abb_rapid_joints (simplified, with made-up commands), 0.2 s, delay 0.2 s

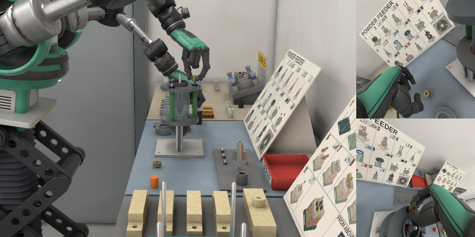R joints 124 12 -106 98 80 -91 113, 501 17 225, -1 0 -100, 86 -51 -1, 13, tips 15 31 125, 24 60 126, 7 59 125, -10 41 57, -22 41 52. L joints 112 64 -121 125 45 -57 77, 485 201 77, 1 1 -100, -100 2 -1, 13, tips 17 -27 107, 18 -67 107, 6 -44 74, -10 -40 66, -22 -39 60. Torso joints 225. Base. Camera 455 -1382 475, 0 97 -26, 100 0 1
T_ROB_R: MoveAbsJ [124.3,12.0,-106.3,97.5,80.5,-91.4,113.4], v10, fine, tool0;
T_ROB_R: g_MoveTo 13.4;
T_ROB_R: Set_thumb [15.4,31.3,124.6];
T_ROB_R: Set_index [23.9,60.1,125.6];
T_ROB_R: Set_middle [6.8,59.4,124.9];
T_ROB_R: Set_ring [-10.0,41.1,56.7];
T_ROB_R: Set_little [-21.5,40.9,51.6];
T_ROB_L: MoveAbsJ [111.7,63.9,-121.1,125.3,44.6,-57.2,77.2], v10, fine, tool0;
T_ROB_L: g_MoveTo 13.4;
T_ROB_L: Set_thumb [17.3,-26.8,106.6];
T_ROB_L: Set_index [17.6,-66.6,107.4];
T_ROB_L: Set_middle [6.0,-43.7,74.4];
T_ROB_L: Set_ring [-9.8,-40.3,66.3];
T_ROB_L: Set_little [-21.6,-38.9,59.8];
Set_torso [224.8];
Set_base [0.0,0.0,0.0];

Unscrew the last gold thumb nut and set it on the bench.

T_ROB_R: MoveAbsJ [124.5,13.8,-105.8,99.4,79.2,-89.3,109.8], v40, fine, tool0;
T_ROB_R: g_MoveTo 0.1;
T_ROB_R: Set_thumb [17.1,52.1,117.6];
T_ROB_R: Set_index [21.9,49.2,121.3];
T_ROB_R: Set_middle [6.2,50.6,121.1];
T_ROB_R: Set_ring [-9.9,42.4,56.0];
T_ROB_R: Set_little [-21.3,41.3,51.2];
T_ROB_L: g_MoveTo 13.6;
T_ROB_L: Set_thumb [17.3,-26.3,106.3];
T_ROB_L: Set_index [17.4,-66.8,107.2];
T_ROB_L: Set_middle [6.0,-43.8,74.8];
T_ROB_L: Set_ring [-10.6,-40.4,65.9];
T_ROB_L: Set_little [-21.4,-38.9,59.9];
Set_base [0.2,0.1,0.0];
